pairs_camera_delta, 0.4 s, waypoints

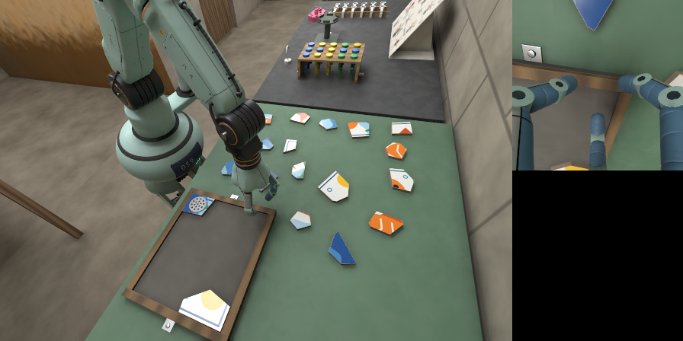R 0 80 645, 12 68 72, 73 43 -53, 50, tips 0 -33 147, 28 16 146, -29 17 146. Base. Camera 596, -14 -64 -76

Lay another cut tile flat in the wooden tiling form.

position x=+71 y=-116 z=+89 rotation rx=+2.2 ry=+0.8 rz=-0.4 grip=+2 thumb thumb_x=+0 thumb_y=-1 thumb_z=+0 index index_x=+1 index_y=+1 index_z=+0 middle middle_x=-1 middle_y=+1 middle_z=+0 | base forward=+0 left=+0 turn_left=+0.0
